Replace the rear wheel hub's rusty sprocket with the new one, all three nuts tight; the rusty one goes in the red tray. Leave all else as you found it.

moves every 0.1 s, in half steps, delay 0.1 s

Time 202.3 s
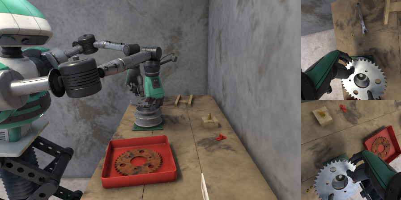C519 R499579467471577557533564431010t515537623i524565625m507560625r490543556l478542551e453528388 L486578494528576441533435432010t515456623i523429625m506433626r490457556l478459551e413515552

hold
L498498500
hold
R500498498
hold
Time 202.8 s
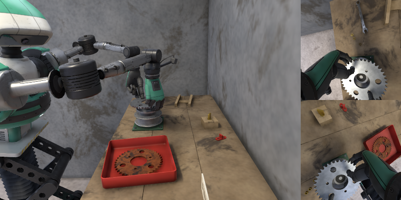C519 R499580467472577557533564431010t515537623i524565625m507560625r490543556l478542551e453529388 L486579494528576441533435432010t515456623i523429625m506434625r490457556l478459551e413515552

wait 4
L498498500
hold
hold
hold
R498498498 L498498500
R496500499498502500500 L496502501500502502500
R493504497498504502500 L496506501500504502500
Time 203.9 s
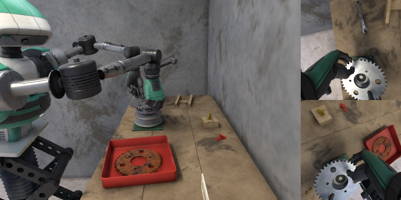C519 R498580467472577557533564430010t515537623i524565625m507560625r490543556l478542551e453529388 L486579494527576441533435432010t515457623i523429625m506434625r490457556l478459551e413515552

R493506497t502506499 L496506501500504502500
R495506497498502500500 L498506498502504502500
R497506497 L498506498
R498508498 L498508500
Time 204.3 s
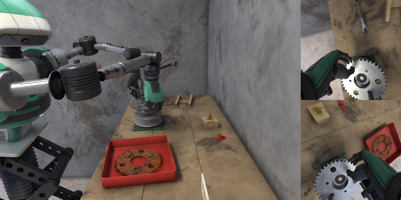C519 R498582467472577558531564430010t515537623i524565625m507560625r490543556l478542551e453530388 L486581494525576440532435431010t515456623i523429625m506434625r490457556l478459551e413516552

R498508498 L498508500
R498508500 L498508500
R498508498 L498508500
R498510498500500498500 L498510500
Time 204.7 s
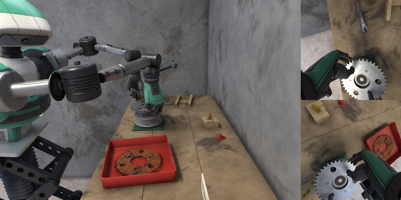C519 R498584467472577558531564430010t515537623i524564625m507560625r490543556l478542551e453531387 L486584494525576440532435431010t515457623i523429626m506433625r490457556l478459551e413517552

R498496500 L498494500
R498496500
Rt500509497i499497499m499496498
R498498500498500500500
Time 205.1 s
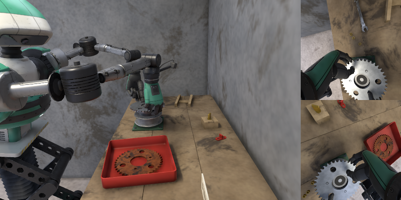C519 R498584467472577558531564430010t515537623i524564625m507560625r490543556l478542551e453531387 L486583494525576440532435431011t515457623i523429626m506434625r490457556l478459551e413517552

hold
hold
R500500498500502498500t501504499i500497499m500496498 L498502500502502500500t500496499i500503500m500503499
R499502496502504498500t500501500i500499500m500499500 L498506500502504500500t500499500i500501500m500501500
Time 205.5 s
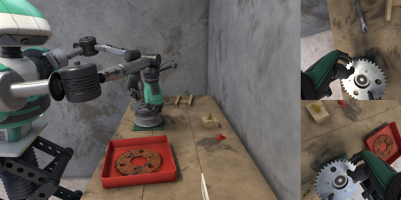C519 R498584467472577558530564430010t515538623i524565625m506561625r490543556l478542551e453531387 L486583494525576440532435431011t515457623i523429626m506433625r490457556l478459551e413517552

R499504496t500499500i500501500m500501500 L498506500t500501500i500499500m500499500
R499506496t500499500i500502500m500502500 L498504502t500502500i500499500m500499500
R501508496t500498500i500502500m500502499 L497504505t500503500i500498500m500498499
R501508494t500499500i500502500m500501499 L496504509t500503500i500498500m500498499
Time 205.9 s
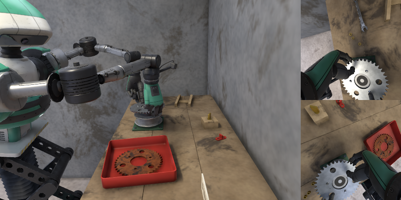C519 R498585466474576559530565430018t514533624i524568625m506565626r490543556l478542551e453531386 L485585494524576440531436430015t515459624i524427626m506431626r490457556l478459551e413517553

R502508491t500492500i500507500m500507499r500499502l500499502 L494504511t500512500i500493499m500493499r500502502l500501501
R504506489t501488500i500511500m500510499r500497504l500499503 L494502511t500519501i500492500m500492500r500501504l500501503
R505504485t501487500m500510499r500497505l501498505 L493500516i500495500m500495500r500502507l501503504
R506500482t501489500i500502500m500504500r500499506l501499503 L492498518t500511500i500499500m500499500l501501505
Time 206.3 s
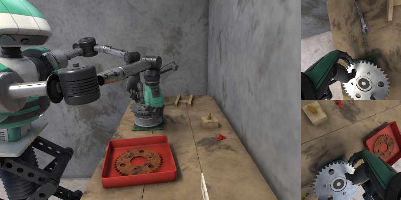C519 R499586464473576559530565430039t515522624i524578625m506574625r490540560l478541554e453532384 L484586497524577441531436430039t515475624i524419626m506423625r490459560l478460554e412518554

R508492480t500496500i500497500m500499500r500500504l501498504 L490494521i500503500m500503500r500500504
R510486479t500501500i500495500r500501503l501499504 L490488519t500502500i500504500r500500502l500500502
R508472482t500503500r500500502 L492476518i500505500r500500502l500500502
R504460483r500500502l500500502 L493464516i500505500
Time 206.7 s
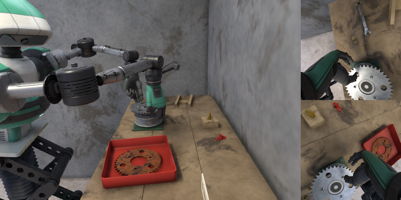C519 R500583460474576559530564430040t516519624i524574625m506574625r490541565l479539559e453531382 L482583501524577441531436430040t515480624i524423626m506426625r490459564l478461557e408518556

R503436475 L496452521503508497500r500500502l500500502
R499422457500502500500 L498448529507520494500r500501501
R488430429500506500500 L502462528512542489500e483486506
R477452405500510500500 L507480523517562482500
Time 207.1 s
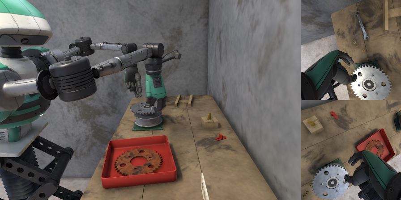C519 R500570451475577559529564429039t516519624i524574625m506573625r490540566l478539560e452525374 L482574506519578441518438424038t515480624i523426626m506426625r490460566l478461559e405516558

R470466390500512500500 L510496518520574479500
R469470388500512500500 L513500520522576479500
R467472388498512500500 L513502522522576479500
R467472388498512502500 L513502522522576479500e482506510
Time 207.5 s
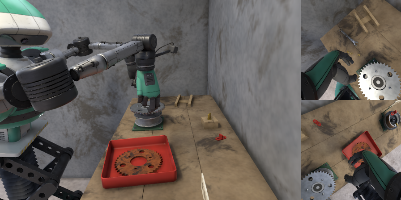C519 R494564429481577561523564427039t516519624i524574625m506573625r490540566l478539560e445524353 L484574510501585447467450420038t515480624i523426626m506426625r490460566l478461559e402518560

R467472388500512502500 L511502522522576479500e476508513
R467472388500512502500 L511500522522576479500e476510513
R467470388500510500500 L511500522520576479500e476514513
R467470388500510500500 L511502520520576477500e474516514
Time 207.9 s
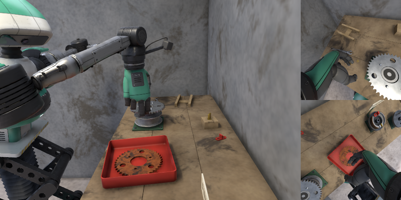C519 R488558407486576563516564425039t516519624i524574625m506573625r490540566l478539560e433524336 L486575515489592463423469444038t515480624i523426626m506426625r490460566l478461559e397519562

R467474388498512502500 L509506521520576477500e472518514
R470472390498512502500 L509504521522576477500e474514512
R471472396500510500500 L509502521522576479500
R473476406500510500500 L509502521520574479500
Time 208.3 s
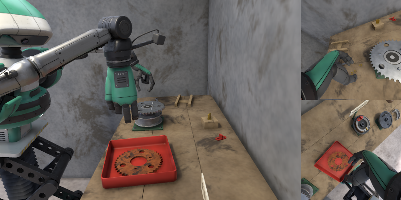C519 R483553387490577564510564424039t516519624i524574625m506573625r490540566l478539560e422525327 L488576520489598481403486482038t515480624i523426626m506426625r490460566l478461559e394522564

R478482427 L506504519518570480500
R485488452498504502500 L506504519516564480500
R493492477 L503502516513548485500
R498496492500502500500 L503502512510534490500
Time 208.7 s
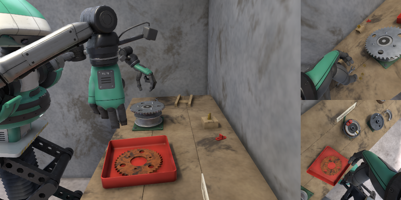C519 R479549373493577564507564424039t516519624i524574625m506573625r490540566l478539560e412526321 L489577525498600498405499531038t515480624i523426626m506426625r490460566l478461559e390526566

hold
L500500502502506500500
hold
hold
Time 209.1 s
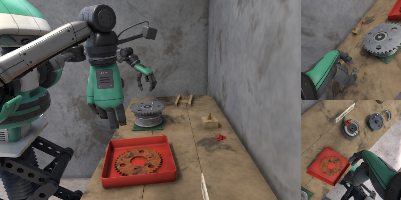C519 R479549373493576564507564424039t516519624i524574625m506573625r490540566l478539560e412526321 L490577526500600500408500538038t515480624i523426626m506426625r490460566l478461559e390526566

hold
hold
R500500500
L500500500
R502502500
hold
R500500500 L500500500
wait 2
Lt500501500i500499500m500501500
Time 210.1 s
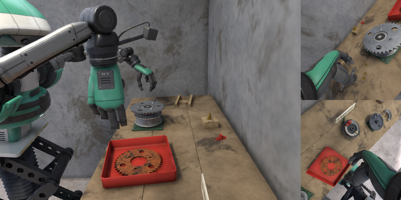C519 R479549373493576564507564424039t516519624i524574625m506573625r490540566l478539560e412526321 L490577526500600500408500538038t515480624i523426626m506426625r490460566l478461559e390526566

Lt500508501i499491501m499509496
Lt500519501i496480501m499522480
Lt500527499i494473499m499528461
Lt500524498i494480498m500519456
Lt500515497i498488497m500507474
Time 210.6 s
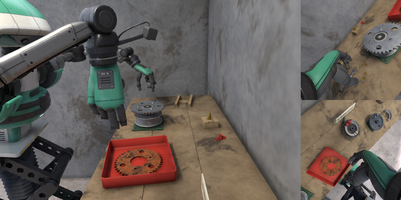C519 R479549373493576564507564424039t516519624i524574625m506573625r490540566l478539560e412526321 L490577526500600500408500538054t515497626i520407627m505449604r490460566l478461559e390526566

Li497496498m501501489
Lm501500496
Li498497499
Lt500501500
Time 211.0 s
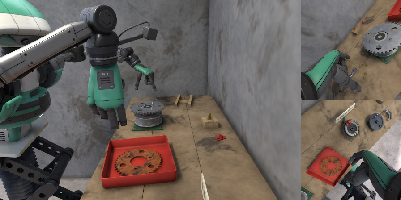C519 R479549373493576564507564424039t516519624i524574625m506573625r490540566l478539560e412526321 L490577526500600500408500538069t515512623i515399625m506457575r490460566l478461559e390526566

hold
hold
L500502500t500496501i500501500
L500516500t500489502i500506502
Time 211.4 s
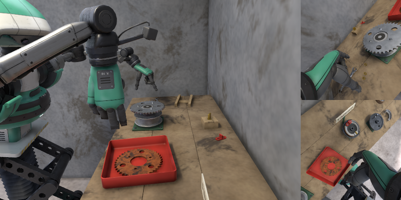C519 R479549373493576564507564424039t516519624i524574625m506573625r490540566l478539560e412526321 L490577526500600500408500538072t515513623i515395624m506456574r490460566l478461559e390526566

L500532500t500489501i500511501
L500538500t500488500i500511500
L500532500t500490496i500509497
L500528500t500489489i500510489
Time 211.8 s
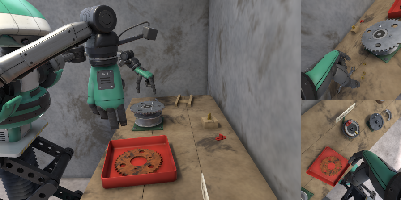C519 R479549373493576564507564424039t516519624i524574625m506573625r490540566l478539560e412526321 L490583526499600500408499538051t515498624i515409625m506456574r490460566l478461559e390528566

L500524500t501488483i501512482e502498500
L498524500i501510485
L500522500t501490492i501509493
L500526498t501489497i501510499
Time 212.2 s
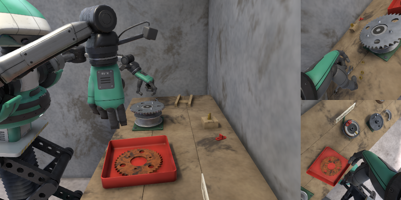C519 R479549373494576564507564424039t516519624i524574625m506573625r490540566l478539560e412526321 L490588526500600500408500538030t516485608i516423608m506456574r490460566l478461559e391528566

L500524500t501489499i501510500
L500524500t501492500i501505500
L500524500t500502500i500501499
L500524500t499503499i500503499m500500498r500500499l501500499
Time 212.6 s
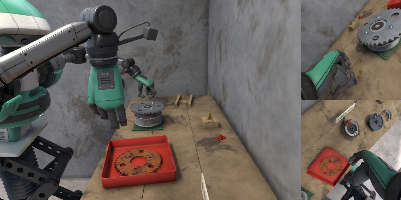C519 R479549373493576564507564424039t516519624i524574625m506573625r490540566l478539560e412526321 L490593526500600500408500538013t517473607i517433608m506457574r490460566l478461559e392529566

L500524500t499503500i500502500m499500500r500500501l501500500
L500524500t500497500m500500501r500500501
L500524500t501496500m500500501
L500522502t500499500i500502500
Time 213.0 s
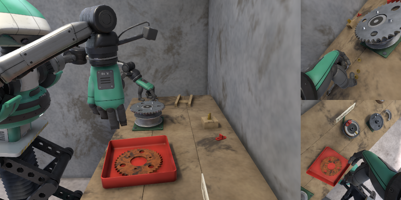C519 R479549373493576564507564424039t516519624i524574625m506573625r490540566l478539560e412526321 L490599526499600500408499538014t517474607i517434608m506457574r490460566l479461559e392530566

L500524500t501498499i501504499m500500498r500500498l500500499
L498524500t500501500i500501500m500499500r500500499l500500501
L500524500t501498500i500499500m500500501
L500522500r500500501l500500501
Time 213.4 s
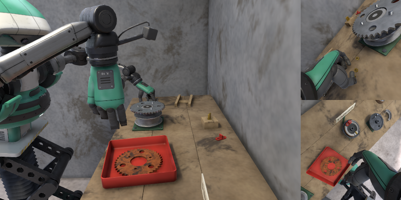C519 R479549373493576564507564424039t516519624i524574625m506573625r490540566l478539560e412526321 L490603526500600500408500538011t517473606i518436607m506456573r490460565l479461559e393531566

L500520500t500499500
L500512500i500499500
hold
hold
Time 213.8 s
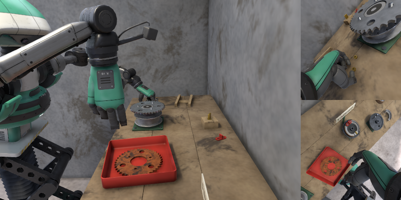C519 R479549373493576564507564424039t516519624i524574625m506573625r490540566l478539560e412526321 L490607526500600500408500538011t518472606i518435608m506457574r490460566l479461560e394532565

hold
L496506499
L493510497
L493512497e500496500
L498510498
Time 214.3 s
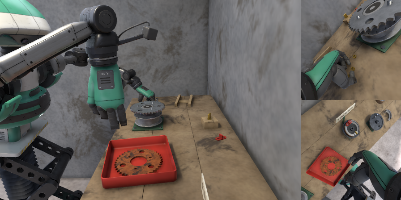C519 R479549373493576564507564424039t516519624i524574625m506573625r490540566l478539560e412526321 L489609525500600500408499538011t517472606i518434608m506457574r490460566l479461560e394532565

L500506500
hold
hold
hold
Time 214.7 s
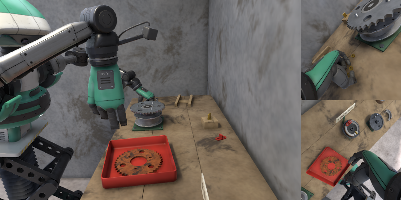C519 R479549373493576564507564424039t516519624i524574625m506573625r490540566l478539560e412526321 L489610525500600500408500538011t517472606i518434608m506457574r490460566l479461560e394532565

L500500500
hold
L500502500
L500502502
L500502502
L500502500
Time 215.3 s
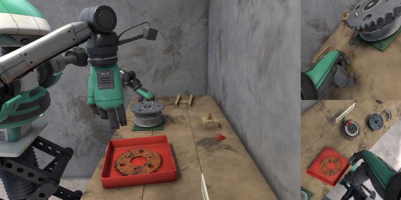C519 R479549373493576564507564424039t516519624i524574625m506573625r490540566l478539560e412526321 L489610526500600500408500538011t517472606i518434608m506457574r490460566l479461560e394532565

hold
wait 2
Lt500495500i500505500
hold
Li500505500
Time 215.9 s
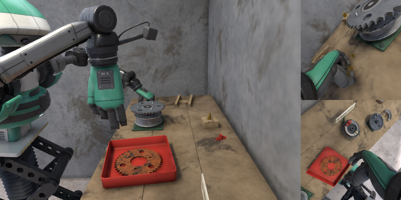C519 R479549373493576564507564424039t516519624i524574625m506573625r490540566l478539560e412526321 L489611525500600500408500538006t517468606i518438608m506457574r490460566l479461560e395532565

Li501505500
Lt500499500i501505500
Lt500498500i501505500
L500502500t500501499i500501499l500500499
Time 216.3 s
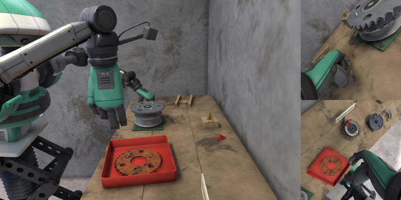C519 R479549373493576564507564424039t516519624i524574625m506573625r490540566l478539560e412526321 L489610525500600500408500538002t517467607i519442608m506457574r490460566l479461560e395532565

Lt501498498i500502498m500500497r500500498l500500498
Lr500500497l501500497
Lt500496499i500503499m500500497r500500497
Lm500500497r500500497l501499497
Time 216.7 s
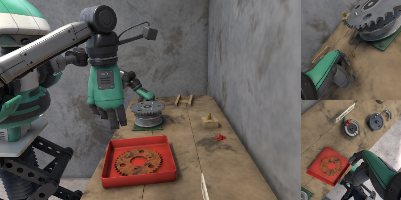C519 R479549373493576564507564424039t516519624i524574625m506573625r490540566l478539560e412526321 L489611525500600500408500538002t518466606i518442607m506457572r490460563l479461557e395532565

L500502500m500500497r500500497
Lm500500497r500500497l500500498
Lm500500497r500500497l500500498
hold
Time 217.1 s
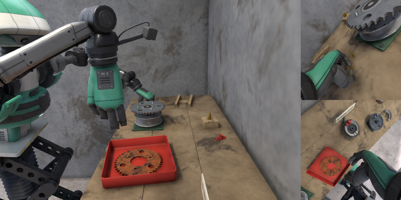C519 R479549373494576564507564424039t516519624i524574625m506573625r490540566l478539560e412526321 L489611525500600500408500538002t518466606i518442607m506457567r490460560l479460554e395532565

Lm500500497r500499498l500499498
hold
hold
Lm500499499r499499499l500499499
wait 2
L500500500
L500496500
L500492500
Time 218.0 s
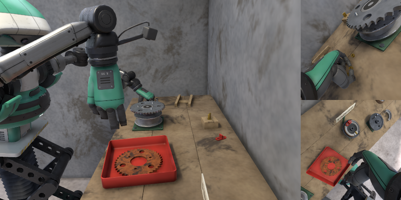C519 R479549373494576564507564424039t516519624i524574625m506573625r490540566l478539560e412526321 L489611525500600500408500538002t518466606i518442608m506456564r490459557l478459552e395532565

L500486500500498500500
L498474500500486500500i501505498r500499500
L498458500500470500500
L498434498500448500500
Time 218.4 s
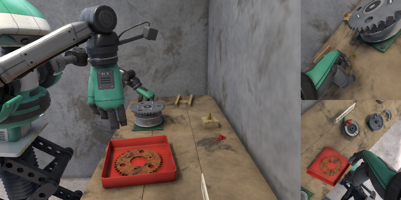C519 R479549373493576564507564424039t516519624i524574625m506573625r490540566l478539560e412526321 L489607525500600500405500533002t517466606i518442608m506456564r490458557l478459552e393531566

L498416498500426500500
L497404488500406500500
L500404473500394500500e554458476
L504424444502388500500e599446449
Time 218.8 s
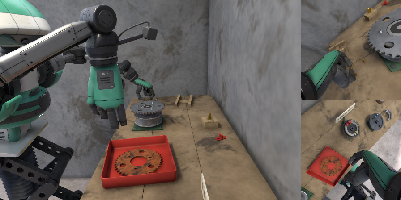C519 R479549373494576564507564424039t516519624i524574625m506573625r490540566l478539560e412526321 L488590524500600499402500479002t517466606i519442608m506456564r490458557l478459552e395526564

L509452418502386502500e633446417
L511480393502388502500e653460384
L513492380500390502500e646474361
L509502375500392502500e628486345
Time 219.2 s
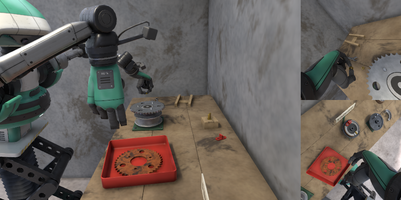C519 R479549373494577564507564424039t516519624i524574625m506573625r490540566l478539560e412526321 L491581507501600500445500416002t517466606i519442608m506456564r490458558l478459552e422518544

L509500375500394502500e601476328
L509502375500394502500e576470313
L513496380500394500500e551490321
L511500399500402498500e536530355
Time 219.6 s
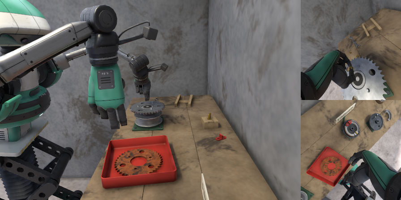C519 R479549373494577564507564424039t516519624i524574625m506573625r490540566l478539560e412526321 L493582482500600500517500401002t517466606i519442608m506456564r490458558l478459552e439514509

L508506425500414498500e519546391
L505510460498436498500e509534430
L503506485498456498500e504516460
L500504500498478498500
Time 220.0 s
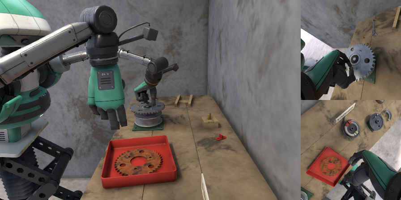C519 R479549373493576564506564424039t516519624i524574625m506573625r490540566l478539560e412526321 L494583469500600500566500425002t517466606i519442608m506456564r490458558l478459552e441520492

L498504500500492500500
hold
L500500500500500500500
hold
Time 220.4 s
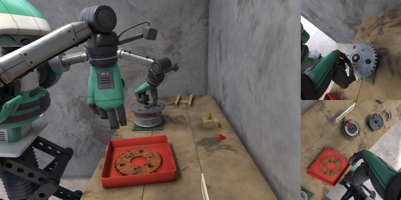C519 R479549373493576564507564424039t516519624i524574625m506573625r490540566l478539560e412526321 L494584469500600500571500429002t517466606i519442608m506456564r490458558l478459552e441521492

L500498502
hold
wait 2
L500500502
L503502505
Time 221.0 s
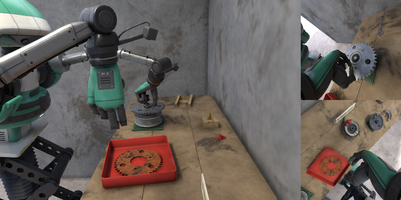C519 R479549373493576564507564424039t516519624i524574625m506573625r490540566l478539560e412526321 L494583469500600500571500429002t517466606i519442608m506456564r490458558l478459552e441521492

L506504507
L506506507
L505506505
L503508505
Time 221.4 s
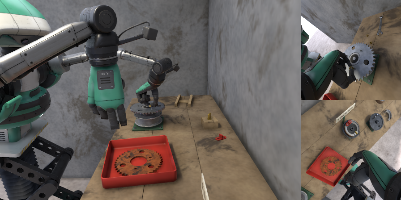C519 R479549373493576564507564424039t516519624i524574625m506573625r490540566l478539560e412526321 L495585470500600500571500429002t517466606i519442608m506456564r490458558l478459552e442522492

L500510502
L500512502
L500510500e501514504
hold
